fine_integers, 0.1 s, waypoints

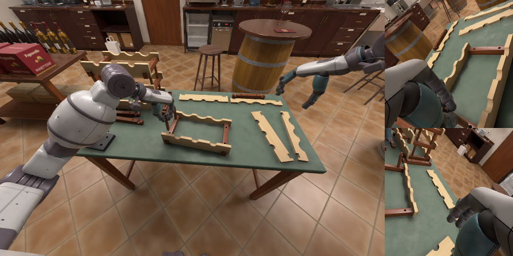R 669 -357 274, 0 0 -100, 77 64 0, 84, tips 21 5 153, 30 110 155, 6 110 154. L 631 167 154, 2 0 -100, -67 74 -1, 4, tips 22 -45 153, 30 -68 154, 5 -70 155. Base. Head 5 50. Camera 212 6 592, 64 5 -77, 8 -100 0
66870,-35707,27431,13394,28407,66,8446,2102,540,15311,3029,11028,15481,580,11025,15426,63104,16731,15405,-11177,29173,-62,370,2185,-4490,15281,2979,-6818,15399,521,-6982,15480,0,0,0,835,8737

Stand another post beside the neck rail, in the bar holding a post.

66755,-35598,27535,13428,28427,42,8480,2108,537,15299,3025,11049,15480,584,11047,15429,63137,16333,13605,-11100,29237,-197,0,2184,-5291,15081,3002,-6374,15317,620,-6332,15180,-33,21,9,691,8635
